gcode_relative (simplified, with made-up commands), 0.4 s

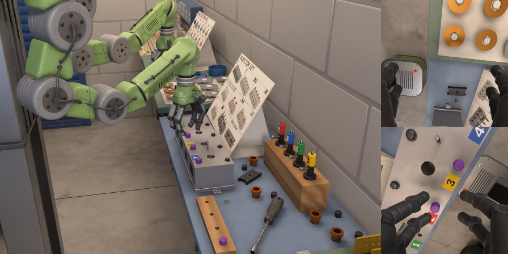R 410 19 135, 0 1 -100, -88 -48 -1, 43, tips 18 -29 146, 18 30 147, -18 28 147, -18 -28 146. L 416 483 198, 0 0 -100, 100 9 0, 126, tips 18 74 147, 18 -74 147, -18 -74 147, -18 74 147. Base. Camera 199 -1192 682, 16 90 -41, 98 -19 -2

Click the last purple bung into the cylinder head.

T1 G91 G1 X5.9 Y-86.5 Z17.2 A-0.1 B0.0 C-3.0 S42.0
T2 G91 G1 X-0.3 Y-0.4 Z0.3
